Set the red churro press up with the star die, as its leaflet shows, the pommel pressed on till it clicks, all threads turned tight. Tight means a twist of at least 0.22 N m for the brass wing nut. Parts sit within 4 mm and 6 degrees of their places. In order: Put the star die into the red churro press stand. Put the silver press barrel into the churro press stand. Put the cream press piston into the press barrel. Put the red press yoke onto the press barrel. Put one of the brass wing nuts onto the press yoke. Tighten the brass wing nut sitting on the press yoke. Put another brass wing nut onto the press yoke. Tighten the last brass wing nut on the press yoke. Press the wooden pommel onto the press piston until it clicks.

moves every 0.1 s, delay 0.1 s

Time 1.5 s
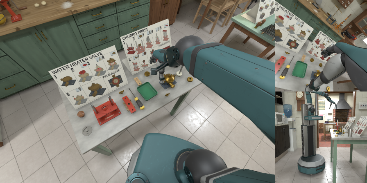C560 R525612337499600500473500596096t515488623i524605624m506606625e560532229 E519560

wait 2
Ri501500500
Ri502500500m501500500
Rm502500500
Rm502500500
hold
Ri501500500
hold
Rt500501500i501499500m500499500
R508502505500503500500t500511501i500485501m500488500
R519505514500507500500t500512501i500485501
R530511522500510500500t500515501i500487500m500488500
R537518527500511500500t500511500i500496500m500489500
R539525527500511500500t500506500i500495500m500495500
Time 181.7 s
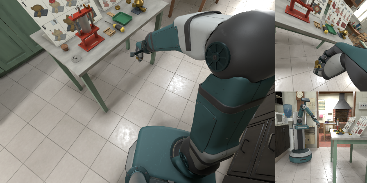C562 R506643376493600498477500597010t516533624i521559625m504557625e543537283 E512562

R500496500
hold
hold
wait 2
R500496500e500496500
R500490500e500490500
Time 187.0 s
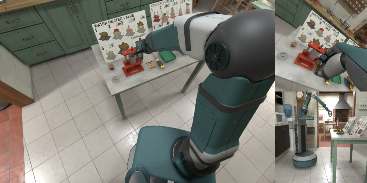C562 R506643376493600498477500597011t515532624i520559625m504557626e543537283 E512562

hold
R491501510500499500500
R481504523500497500500
R473508534500496499500
R470510537501495499500
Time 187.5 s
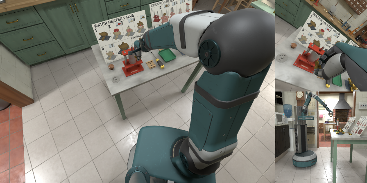C562 R501644382494600498474500597011t515532624i520559625m504557626e539541291 E512562

R470511537501495499500t500509498
R471511535501495499500t500511497i500495498m500495497
R474510531501496499500t501512496i500494498
R478508525501497500500
R484507519501498500500
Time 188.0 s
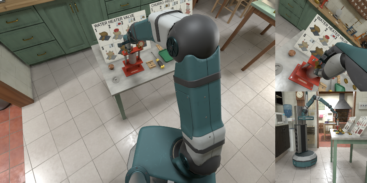C562 R487649400497600498467501594010t515533624i521559625m504557625e531553305 E512562

R488507515t500511497
R494505508501499500500t500509497i500495498m500495498
Rt499507499i500496499m500496499
hold
R500499500t500507498
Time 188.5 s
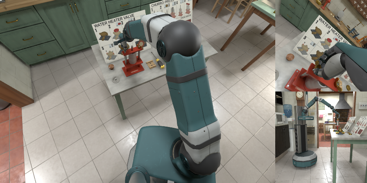C562 R482652405497600499465500594011t515533624i521559625m504557625e529557309 E512562

Rm501496498
hold
R500502500501499499500
R500503500501497498500
R500504500501497498500
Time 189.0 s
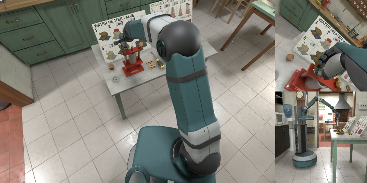C562 R482652405497600499463500593011t515532624i521559625m504557625e528557309 E512562

R500504500
R500505500500499499500
R500505500
R500505500
R500504500
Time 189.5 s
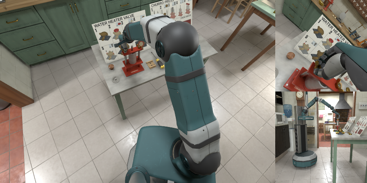C562 R482655405500600500461500592011t515532624i521559625m504557625e528559310 E512562

R500504500
R500504500
R500503500
Rt500510497
R500500500t501511497i499495498m500496498
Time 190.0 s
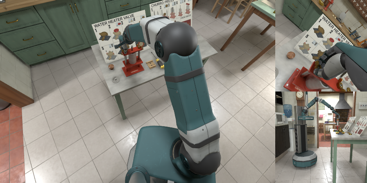C562 R482656405499600500461500592011t515532624i521559625m504557625e528559311 E512562

Rt501512497
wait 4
Rt500508498i500496499m500497499
Rt500502500i500499500m500499500
Rt500499500i500501500m500501500
R500499501t500497500i500503500m500504500
R500498500t500495500i500506500m500507500
R501497500t500486499i500516500m500517499
R501494500t500488500i500512501m500514500
R500493500t500493500
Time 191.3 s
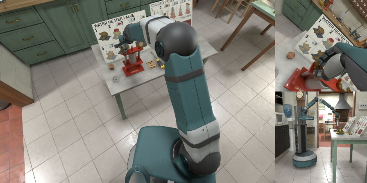C562 R482655405500600500461500592032t515523624i521570625m504569625e528558310 E512562

R500495500
hold
hold
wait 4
R499500500
hold
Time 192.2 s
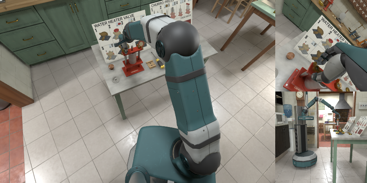C562 R482654405500600500461500592041t515519625i521574626m504575625e528558310 E512562

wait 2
Ri500502500m500499500
Rt500493501i499510501m500491497
Rt500482501i497520501m501478480
Rt500476500i495523499m502471460
Rt501476498i496521497m502479455
